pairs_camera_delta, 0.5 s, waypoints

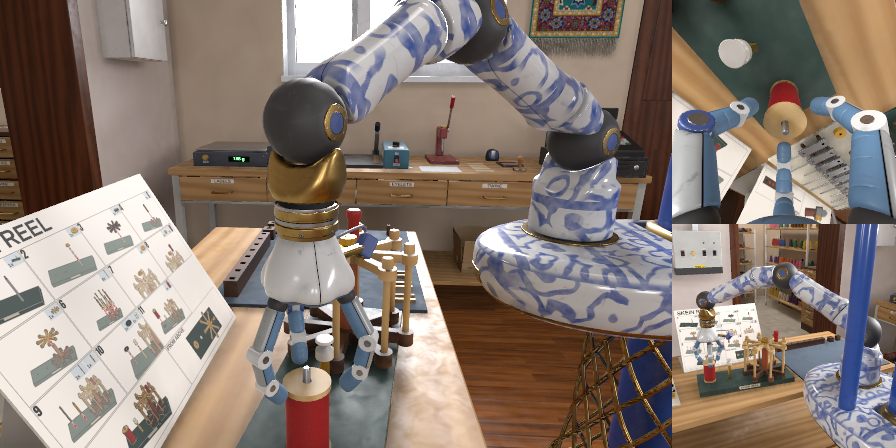R -28 152 478, 0 96 27, 30 25 -92, 63, tips 0 -39 147, 35 20 146, -34 20 146. Base. Camera 405, 0 -96 -28

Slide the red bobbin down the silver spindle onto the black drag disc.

position x=+35 y=-109 z=+0 rotation rx=+0.1 ry=+0.0 rz=-0.1 grip=+12 thumb thumb_x=+0 thumb_y=-6 thumb_z=+0 index index_x=+5 index_y=+3 index_z=+0 middle middle_x=-4 middle_y=+3 middle_z=+0 | base forward=+0 left=+0 turn_left=+0.0
